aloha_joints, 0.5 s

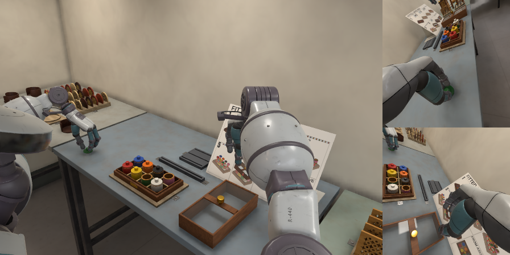R joints 132 30 -74 90 95 -70 -2, 803 47 1014, 0 0 -100, 45 89 1, 52, tips 21 22 154, 34 94 155, 9 94 155. L joints -14 65 68 103 106 -83 -51, 458 684 834, 0 1 -100, -74 67 0, 16, tips 22 -39 153, 30 -76 155, 6 -76 154. Torso joints 253. Base. Camera 238 -608 1511, 47 77 -43, 86 -51 1
[-0.247, 1.126, 1.187, 1.794, 1.853, -1.451, -0.897, 0.14, 0.022, -0.039, 0.153, 0.030, -0.076, 0.155, 0.006, -0.076, 0.154, 2.295, 0.519, -1.300, 1.572, 1.656, -1.225, -0.034, 0.44, 0.021, 0.022, 0.154, 0.034, 0.094, 0.155, 0.009, 0.094, 0.155, 0.253, 0.000, 0.000, 0.000]

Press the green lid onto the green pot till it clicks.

[-0.246, 1.123, 1.176, 1.794, 1.851, -1.441, -0.903, 0.05, 0.021, -0.041, 0.154, 0.030, -0.067, 0.155, 0.006, -0.068, 0.155, 2.295, 0.519, -1.300, 1.571, 1.656, -1.225, -0.034, 0.44, 0.022, 0.022, 0.154, 0.034, 0.094, 0.155, 0.009, 0.094, 0.155, 0.253, 0.000, 0.000, 0.000]
